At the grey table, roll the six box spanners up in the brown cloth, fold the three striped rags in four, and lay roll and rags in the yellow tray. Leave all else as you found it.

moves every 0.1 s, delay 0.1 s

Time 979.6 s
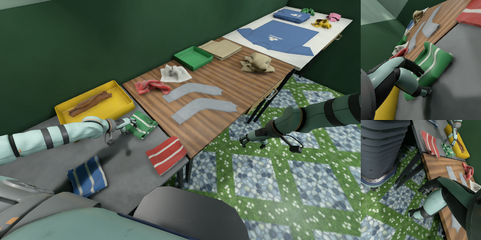C555 R575631307523597494406524526053t513507604i518572606m503572605e605521273 L433646339509599512439515422036t512487604i518439605m504438605e373568269 E514549

L502504501i500505500m500505500
L502504501i500504500m500505500
L502504502t501498500i500505500m500505500
Lt501499500i500505500m500505500
L501503501t501500500i500505500m500505500
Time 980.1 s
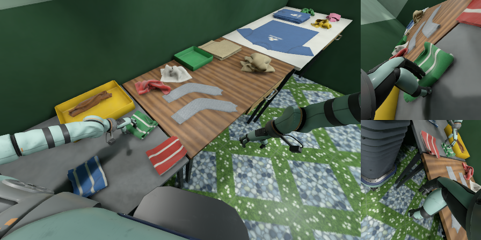C555 R575631308523597494406524526053t513507604i518572606m503572605e605521274 L433646340509599511439514422029t512486604i518445605m504444605e374568270 E514549

L501503501i500505500m500505500
L501503501i500505500m500505500
L501503501i500505500m500505500
L501503501i500506500m500505500
L501503501i500506500m500505500
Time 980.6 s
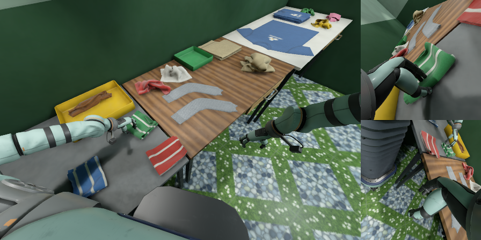C555 R575631307523597494406524526053t513507604i518572606m503572605e605521273 L434646341509599511439515422023t512487604i518452606m504451605e374569270 E514549

Li500506499m500505500
Li500506498m500505500
L500503500i500505499m500505500
Lm500505500
Lm500504500
